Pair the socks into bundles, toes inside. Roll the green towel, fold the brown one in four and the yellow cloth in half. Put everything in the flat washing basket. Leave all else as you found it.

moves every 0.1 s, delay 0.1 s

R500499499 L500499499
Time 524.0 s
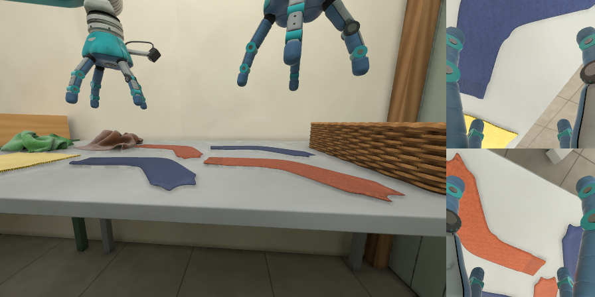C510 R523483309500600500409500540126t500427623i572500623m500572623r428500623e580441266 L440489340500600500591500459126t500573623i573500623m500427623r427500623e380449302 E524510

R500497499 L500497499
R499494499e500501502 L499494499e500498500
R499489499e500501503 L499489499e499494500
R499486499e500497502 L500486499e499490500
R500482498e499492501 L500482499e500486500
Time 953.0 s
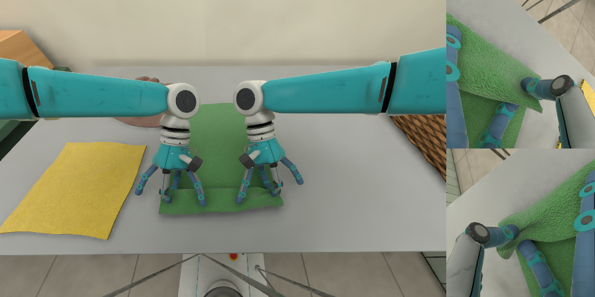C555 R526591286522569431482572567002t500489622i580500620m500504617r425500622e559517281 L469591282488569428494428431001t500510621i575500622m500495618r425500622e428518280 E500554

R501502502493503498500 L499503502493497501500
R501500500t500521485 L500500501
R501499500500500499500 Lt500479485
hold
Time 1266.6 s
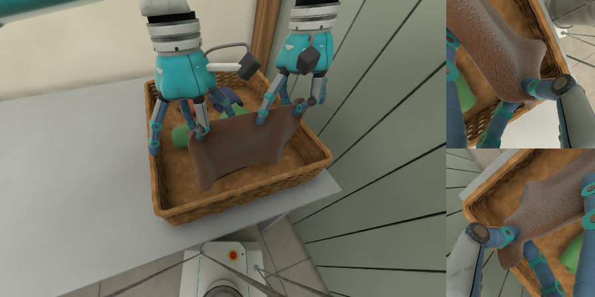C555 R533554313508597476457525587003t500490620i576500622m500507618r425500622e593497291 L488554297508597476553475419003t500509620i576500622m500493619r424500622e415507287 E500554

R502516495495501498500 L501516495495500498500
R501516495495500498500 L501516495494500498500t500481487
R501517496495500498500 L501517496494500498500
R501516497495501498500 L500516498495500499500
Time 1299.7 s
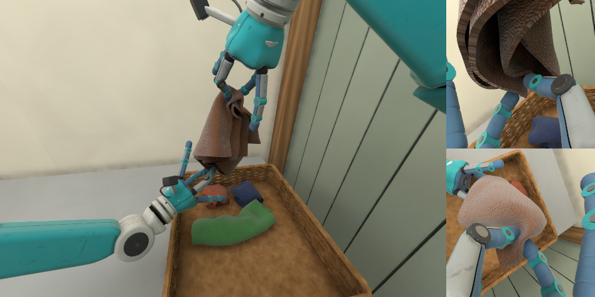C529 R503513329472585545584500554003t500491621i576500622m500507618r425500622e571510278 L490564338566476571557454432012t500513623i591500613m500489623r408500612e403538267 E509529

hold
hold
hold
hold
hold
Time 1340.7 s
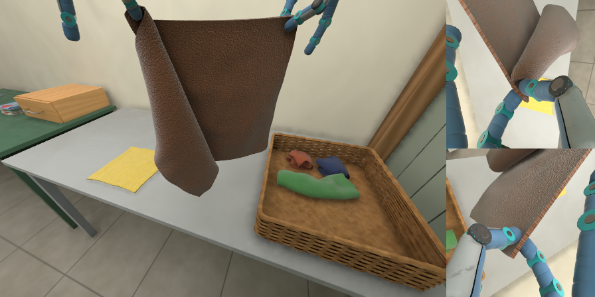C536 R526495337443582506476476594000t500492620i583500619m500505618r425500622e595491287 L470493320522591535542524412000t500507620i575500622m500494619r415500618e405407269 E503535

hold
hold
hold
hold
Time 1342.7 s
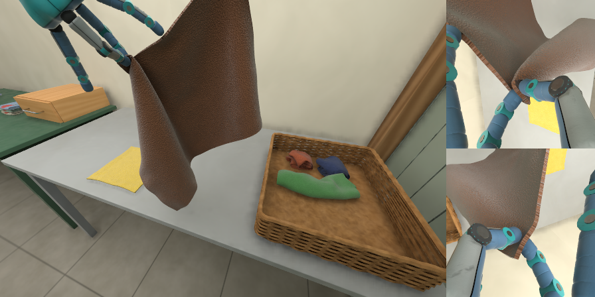C536 R499477346467590529468460586000t500492620i583500619m500505618r425500622e567465295 L457510329542580544541526413000t500507620i575500622m500494619r415500618e382429272 E503535

R492492501504499493500 L498505502502501497500t500484489m500523483
R496495500503500496500 L498502500502500498500t500487492m500518487
L499499499501500499500t500489494m500516490
Lt500494496i505500498m500510493r497500498
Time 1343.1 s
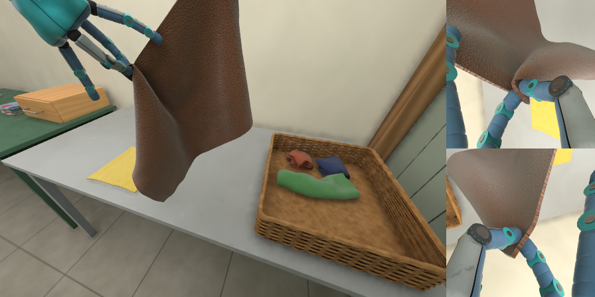C536 R496474348473591533465459584000t500492620i583500619m500505618r425500622e563461295 L456512330546577545540527413001t500507620i575500622m500494620r415500618e380432272 E503535

Lt500502500i514500492m500499500r494500495
Lt500508502i516500491m500491503
L500499499t500509503i514500491m500489504r490500492
Lt500508502i510500492m500489503r490500491
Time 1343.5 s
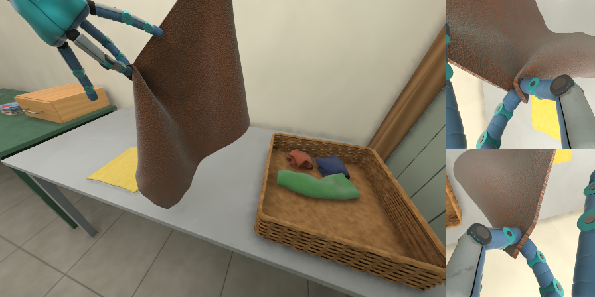C536 R496474348473591533465459584000t500492620i583500619m500505618r425500622e563461295 L456512330546577545540527413010t500512622i589500614m500489621r413500616e380432272 E503535

Lt500506501
Lt500505500m500494500r497500497
Li502500498
Li502500498
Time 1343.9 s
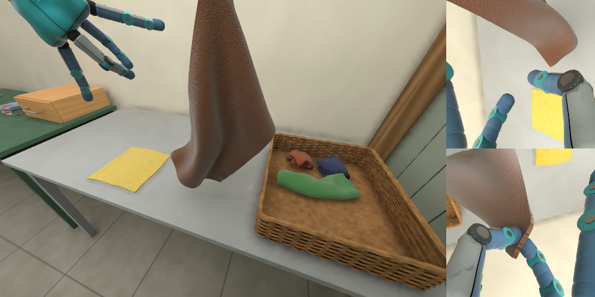C536 R496474348473591533465459584000t500492620i583500619m500505618r425500622e563461295 L456512330546577545540527413027t500520623i593500611m500480623r407500612e380432272 E503535

L500498498t500503500i502500498m500497500r496500496
R499498498 L497497497502499498500t500503500i502500498
L493496496504497497500t500504500i502500498m500496500
R498498498 L487494493504496496500t500503500i504500496
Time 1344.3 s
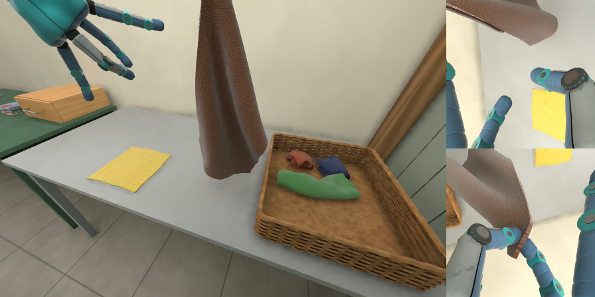C536 R496474347473591533465459584000t500492620i583500619m500505618r425500622e563461295 L456511330546576546541528413033t500523623i592500612m500477623r408500612e379433272 E503535

R498497499 L483491491505496495500t500504500m500496500
R499497499 L480489489505496495500m500496500
R499497499 L480489488504496496500
L487492492t500501500
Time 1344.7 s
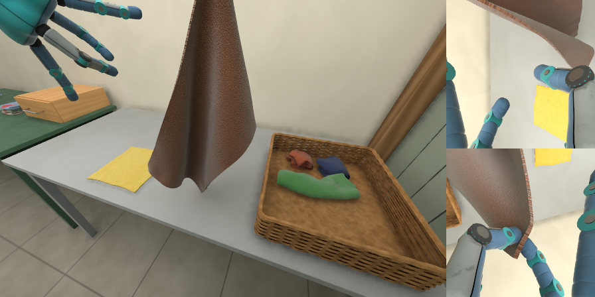C536 R495474348473591533465459584000t500492620i583500619m500505618r425500622e563461295 L449508327548569554548531418041t500527623i592500612m500473623r408500612e369438263 E503535

Lt500501500
Lr498500498
hold
Lr496500496
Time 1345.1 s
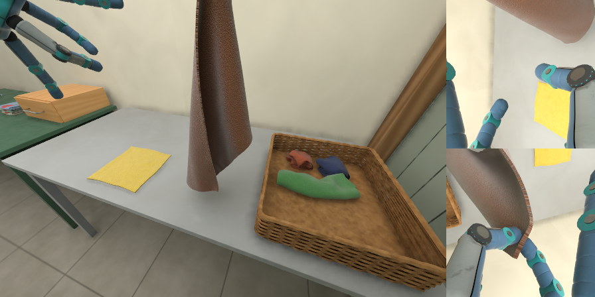C536 R495474348473591533465459584000t500492620i583500619m500505618r425500622e562461295 L446507325548567556550531419044t500529623i592500612m500471623r408500612e366439258 E503535

hold
hold
hold
hold
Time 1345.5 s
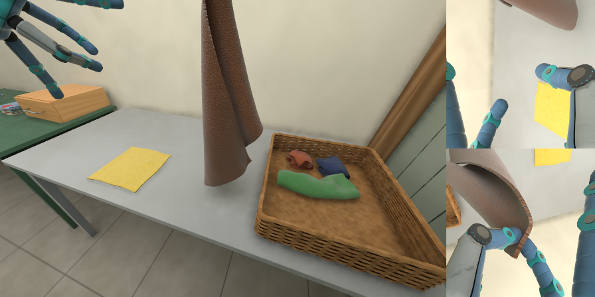C536 R495474348473591533465459584000t500492620i583500619m500505618r425500622e562461295 L446507325548567556550531419044t500529623i592500612m500471623r408500612e366439259 E503535

hold
hold
hold
hold
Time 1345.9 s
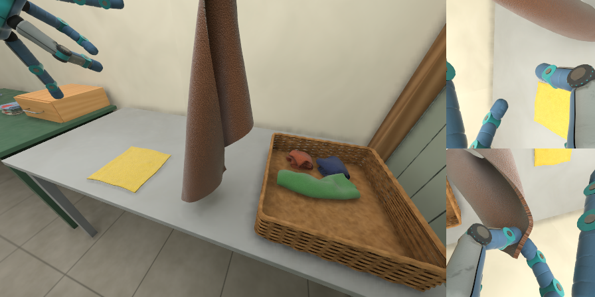C536 R495474348473591533465459584000t500492620i583500619m500505618r425500622e562461295 L446507325548567556550531419044t500529623i592500612m500471623r408500612e366439259 E503535

hold
hold
hold
hold
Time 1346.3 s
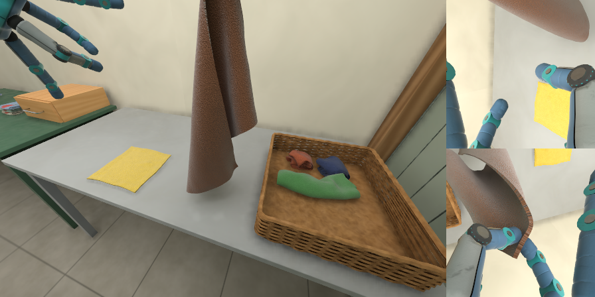C536 R495474348473591533465459584000t500492620i583500619m500505618r425500622e562461295 L446507325548567556550531419044t500529623i592500612m500471623r408500612e366439259 E503535

hold
hold
hold
hold
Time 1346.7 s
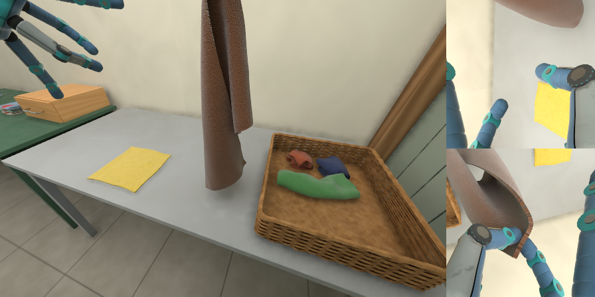C536 R495474348473591533465459584000t500492620i583500619m500505618r425500622e562461295 L446507325548567556550531419044t500529623i592500612m500471623r408500612e366439259 E503535

hold
hold
hold
hold
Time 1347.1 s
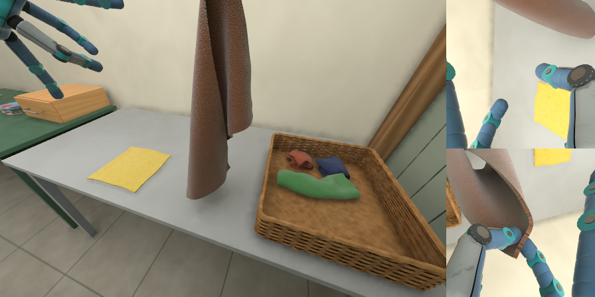C536 R495474348473591533465459584000t500492620i583500619m500505618r425500622e562461295 L446507325548567556550531419044t500529623i592500612m500471623r408500612e366439259 E503535

hold
hold
hold
hold
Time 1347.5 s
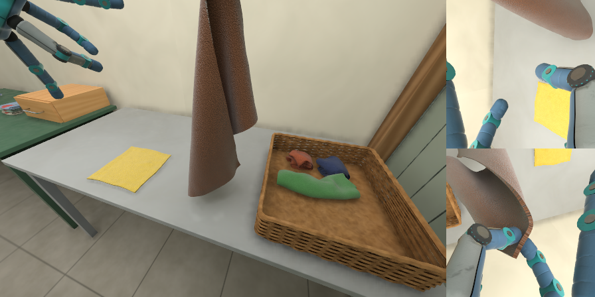C536 R495474348473591533465459584000t500492620i583500619m500505618r425500622e562461295 L446507325548567556550531419044t500529623i592500612m500471623r408500612e366439259 E503535

hold
R500498499502492497500 L499502499501500498500
R500498499504485494500 L499505499501500496500t500499500m500501500
R500498498504483494500 L499507498500500496500
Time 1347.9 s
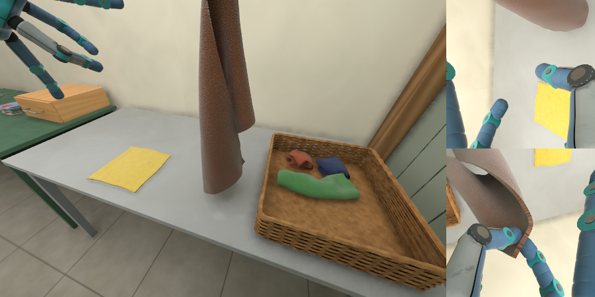C536 R495474348473591533457459580000t500492620i583500619m500505618r425500622e562460295 L445508325550566556551531420044t500529623i592500612m500471623r408500612e365441258 E503535

R500498498504482494500 L499506499500500496500
R501498499505482493500 L500506500501500495500
R501498499505483493500 L500507500501499495500
R500498498504483494500 L499507499500499496500
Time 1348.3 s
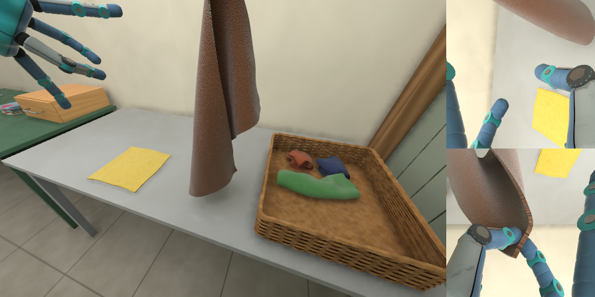C536 R495474348474591532437459565000t500492620i583500619m500505618r425500622e562459295 L445511326553563557553528420042t500528623i592500612m500472623r408500612e364444258 E503535

R501498498504482494500 L499506499500500496500
R501498499505482493500 L500506499501500495500
R501498499505483493500 L500507499501500495500t500499500m500502500
R500498498504483494500 L499507499501500496500i503500497m500501500r497500497
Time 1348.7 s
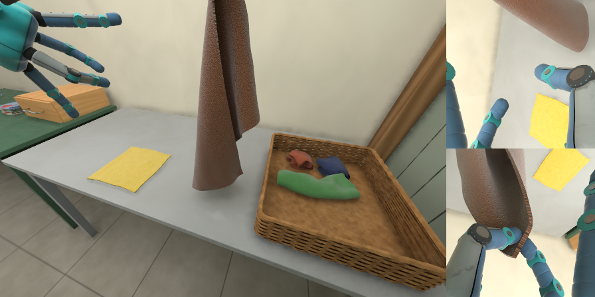C536 R496474348474591531418462543000t500492620i583500619m500505618r425500622e563458295 L445514326557559557555525420042t500528623i592500612m500472623r408500612e362449258 E503535

R501498498504482494500 L499506499500500496500
R501498499504482493500m500477481 L500506499500499495500
R501498499504482494500 L500507499501499495500
R500498498504482494500 L499507499501500496500
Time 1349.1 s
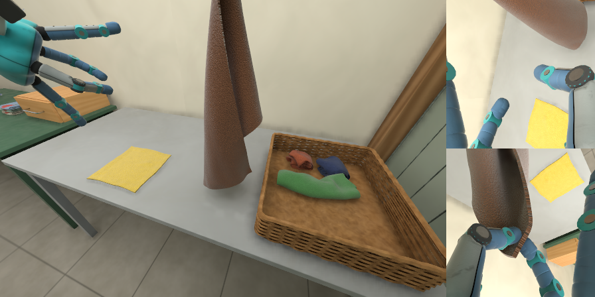C536 R496474347475592530407469518000t500492620i583500619m500505618r425500622e563457295 L445517326560555558557521421040t500527623i592500613m500473623r408500612e360455257 E503535

R501499498505483494500 L499507499500500496500t500499500i505500496m500502500r496500496
R501498499505483494500 L500506499500500495500i503500497m500501500r497500497
R501498499504482494500 L500506499501500495500i503500497
R500498498504482494500 L500507499501500496500i503500497
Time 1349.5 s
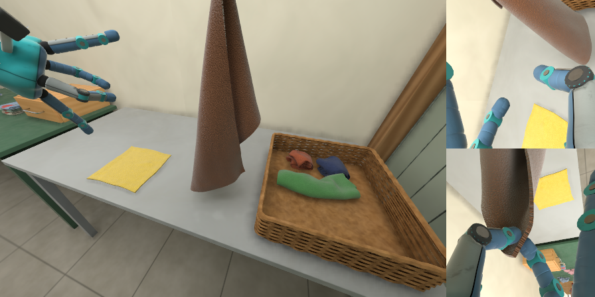C536 R496474347475592530403477490000t500492620i583500619m500505618r425500622e563457295 L445521326564550558559518421039t500526623i593500611m500474623r408500612e359462256 E503535

R500498498504482494500 L499507499500499496500i502500498
R501498499504482494500 L500506499500499495500i504500496
R501498499504483494500 L500507499501500495500
R500498499505483494500 L500507500501500496500
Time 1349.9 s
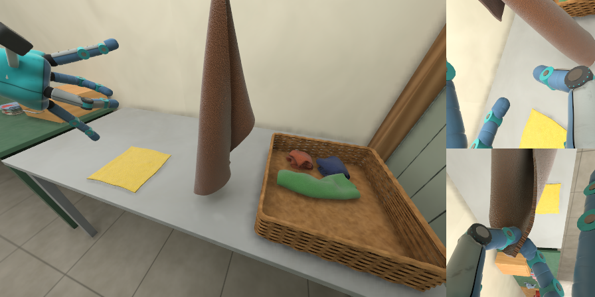C536 R497474347476593529409488460000t500492620i583500619m500505618r425500622e563456294 L445524326567545559560513421038t500526623i592500612m500474623r409500613e357471254 E503535

R500498498505482494500 L499507500500500496500m500501500r495500495
R501498498504482494500 L500507499500500496500t500499500i503500497r496500497
R501498499504482494500 L500507499501499496500i504500496r495500496
R500498499504482494500 L500506499501499495500t500496499i503500497m500506498r497500497
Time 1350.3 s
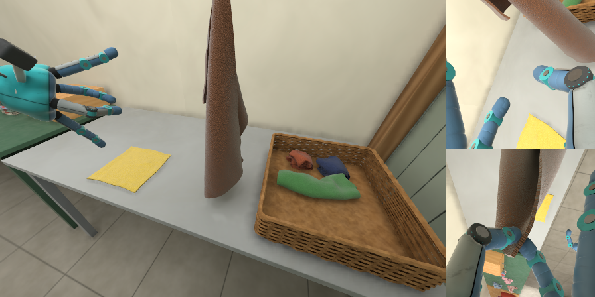C536 R497473347476593529420498440000t500492620i583500619m500504618r425500622e563455294 L445527326569541559561510422038t500526623i592500612m500475623r408500612e357477252 E503535

R500498498504482494500 L499507499500500495500t500499500m500501500r497500498
R500498498504482494500 L499507499500500496500m500499500
R501498499504482494500 L500506499501500496500m500498501
R501498499503482495500e502495499 L500506499501500496500
